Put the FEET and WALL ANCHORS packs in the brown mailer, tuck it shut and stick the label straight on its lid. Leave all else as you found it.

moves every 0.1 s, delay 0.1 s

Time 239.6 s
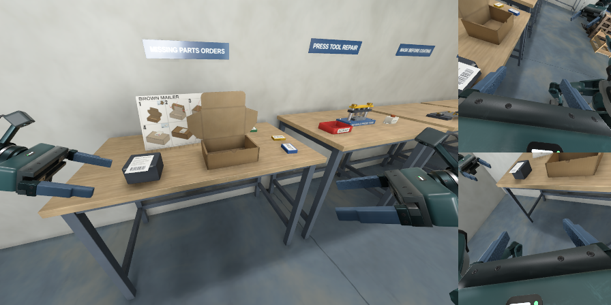C529 R554559307426552542557516581110e624543215 L424555320584547528534496406110e369566239

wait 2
L499501502502499501500
L497501506504498503500
L495502510506497504500
L493502514509496506500
L490503517512495508500
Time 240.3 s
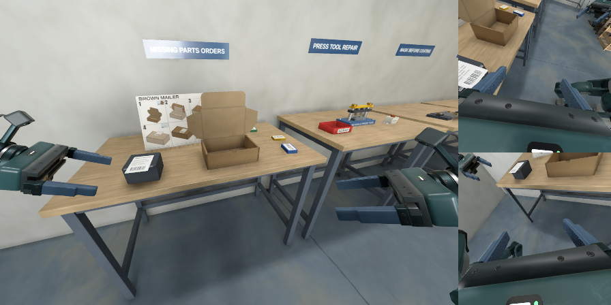C529 R554559307426552542557516581110e624543215 L423556323581548534537504407110e369565239

L487502521515493510500e498496496
L484501523517493513500e497494495
L481499525520493516500
L478497527522492518500
L474492528525492521500
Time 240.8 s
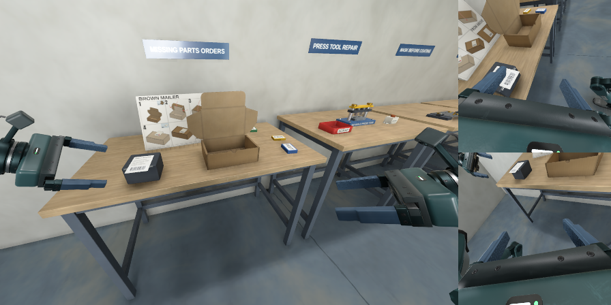C529 R554559307426552542557516581110e624543215 L415557335563551559542541419110e368564238

L471487527527493524500e497494494
L470482526528493527500e497493494
L471475523530494531500e497493494
L472469520532495534500e498496495
L475462515533495537500e498495495
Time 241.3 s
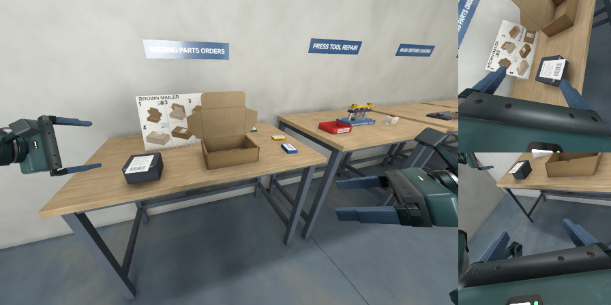C529 R554559307426552542557516581110e624543215 L399547349532535588515590459110e367562235

L480457510533495541500e497493493
L487452503533496544500
L496450497534497546500
L506450491534498549500
L517452484535499552500e498493494
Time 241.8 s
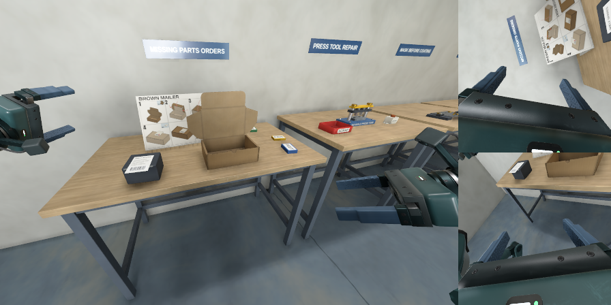C529 R554559307426552542557516581110e624543215 L392522351514492599441579515110e366559232

L529456478536499553500e497491492
L537465473536500554500
L540474474536499557500
L536483477538497558500e500495503
L535495480539496559500e500492505
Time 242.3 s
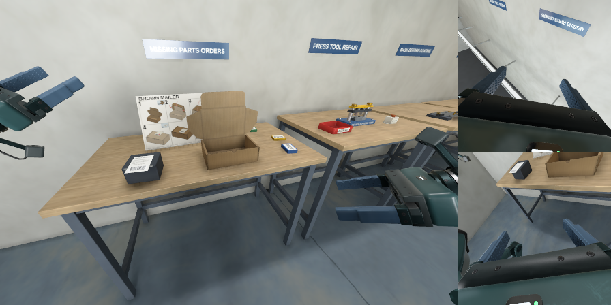C529 R554559307426552542557516581110e624543215 L409503339542458580410472533110e365556229

L534507480540497558500e500492505
L532520481539500557500e500492505
L528531482537502556500e500492504
L522540483536504554500e500491504
L514547485533508552500e500491504
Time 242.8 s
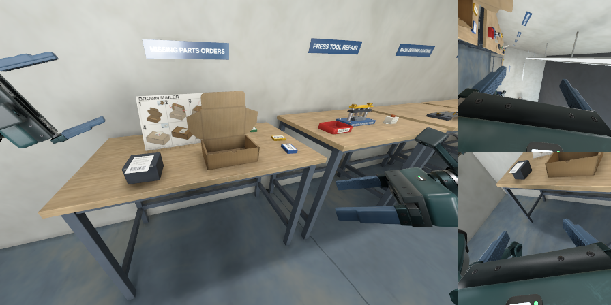C529 R554559307426552542557516581110e624543215 L426512329580478555487403480110e365552231

L505551486530510549500e500494502
L496553487527513547500e500493503
L488553488524515544500e500493502
L481550488520516541500e500492502
L475547488516517538500e500493502
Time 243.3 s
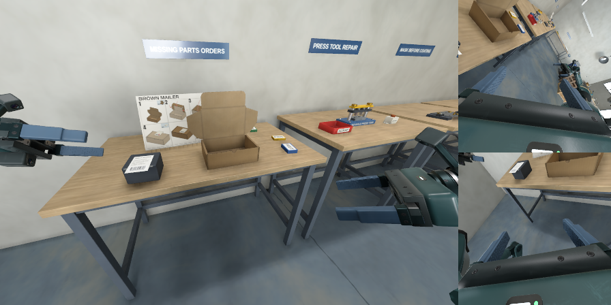C529 R554559307426552542557516581110e624543215 L424541322586536536551451429110e365547233

L471542488512517535500e500494503
L469536488509517532500e501494503
L468531487506517528500e501494503
L468525487503515525500e500496501
L469520488501514522500e501496503
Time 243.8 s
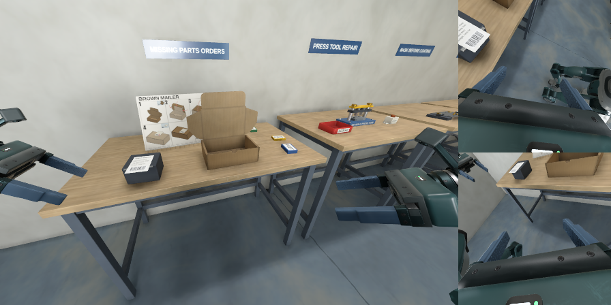C529 R554559307426552542557516581110e624543215 L409559316565572523543490410110e365544233

L472516489500512518500e500496500
L476512490499510515500e500497499
L480509491499509512500e500498499
L485506493499507509500e500499500
L490504496499504506500e500499499
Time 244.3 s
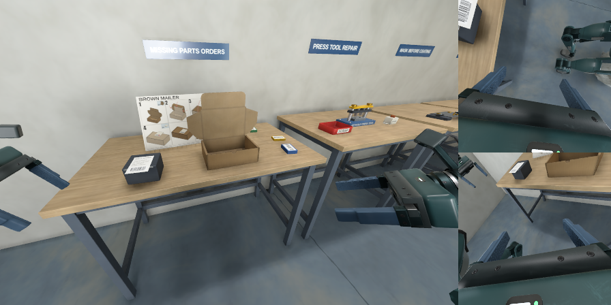C529 R554559307426552542557516581110e624543215 L395567310543589511525500403110e365543234

L494502498499502503500e500499499
hold
hold
hold
R500498500 L500498500
R500492500e500495501 L500492500e500492500
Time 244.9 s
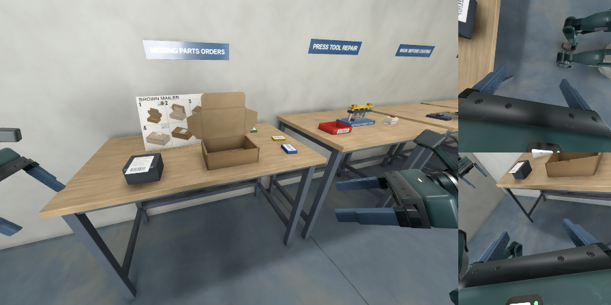C529 R554560307426552542557516581110e624543215 L394568309541591510523500403110e365543234

R500484500e500486501 L500484500e500483500
R500477500e500479501 L500477500e500477500
R500473500e500477501 L500473500e500476501
R500473500e500477501 L500473500e500476501
R500476500e500477500 L500475500e500477500
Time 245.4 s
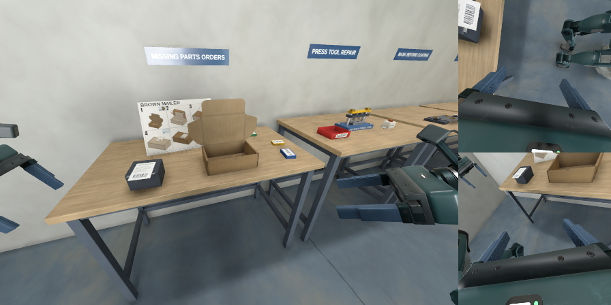C529 R554557307426552542557516581110e624544215 L394566309541591510523500403110e365543234

R500478500e500478500 L500478500e500478500
R500479500e500479500 L500480500e500479500
R500483500e500479499 L500484500e500480499
R500491500e499484498 L500491500e499485498
hold
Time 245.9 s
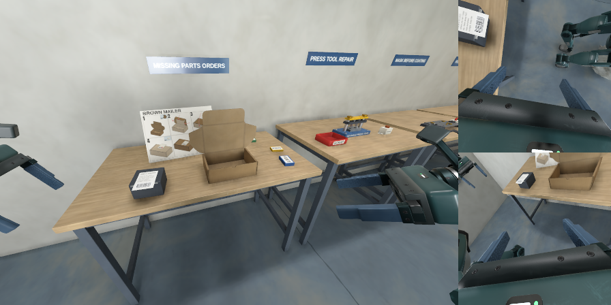C529 R554559307426552542557516581110e624543215 L394567309541591510523500403110e365542234

hold
hold
hold
hold
B502499501
B507495503
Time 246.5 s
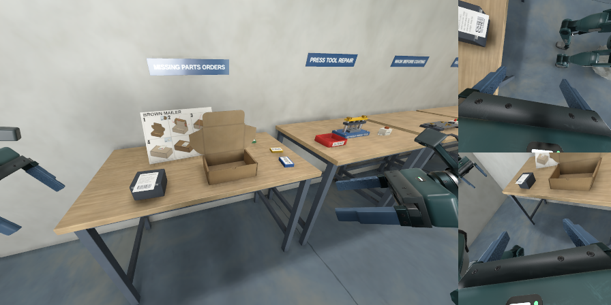C529 R554559307426552542557516581110e624543215 L394567309541591510523500403110e365542234

B513491507
B520486510
B527482514
B533477517
B538474519
